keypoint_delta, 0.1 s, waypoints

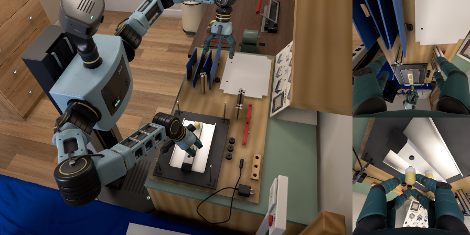R -8 876 536, 37 91 20, -48 1 87, 15, tips 18 -17 130, 19 14 131, -19 6 130, -19 -5 131. L 116 787 945, -12 93 -34, 94 0 -35, 100, tips 19 58 131, 19 -58 131, -19 -58 131, -19 58 131. Base. Camera 1793, -7 79 61, 100 9 0

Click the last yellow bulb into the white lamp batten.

R500502499492502515506501490t500510496i500483493m500484492r500517491 L500500500504500500495500503t500500500i500500500m500500500r500500500 B501500500
